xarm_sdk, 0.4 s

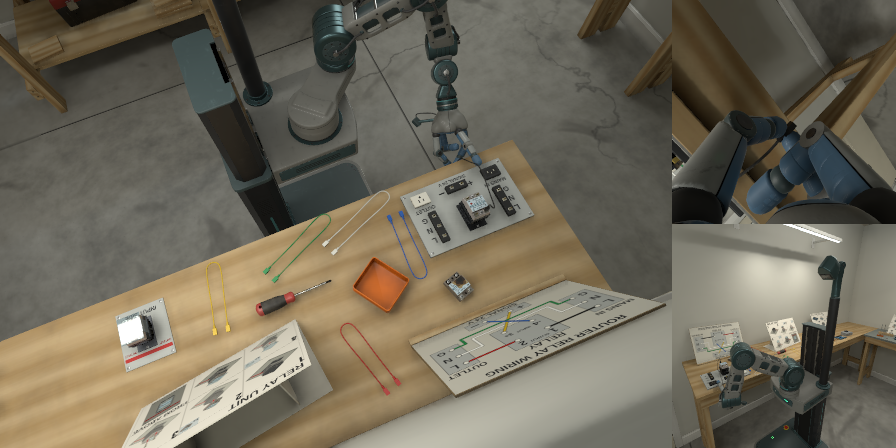R 403 -222 789, -17 -75 -64, 98 -4 -22, 1, tips 0 -10 157, -24 0 99, 0 10 156, -126 0 136. Base. Camera -96 -754 1996, 8 38 -92, 92 -37 -7
arm.set_servo_cartesian([402.6, -222.4, 789.2, -161.4, 47.5, 101.7])
arm.set_gripper_position(4)
arm.move_thumb(0.0, -9.5, 157.4)
arm.move_index(-23.5, 0.0, 98.5)
arm.move_middle(0.0, 10.2, 155.9)
arm.move_ring(-126.2, 0.0, 135.8)
base.move(0.0, 0.0, 0.0)

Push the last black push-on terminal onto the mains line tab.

arm.set_servo_cartesian([402.8, -205.2, 830.2, -162.3, 45.8, 104.1])
arm.set_gripper_position(1)
arm.move_thumb(0.0, 1.2, 151.5)
arm.move_index(-23.6, 0.0, 98.8)
arm.move_middle(0.0, -0.6, 150.3)
arm.move_ring(-126.0, 0.0, 135.9)
base.move(-0.1, 0.0, 0.0)
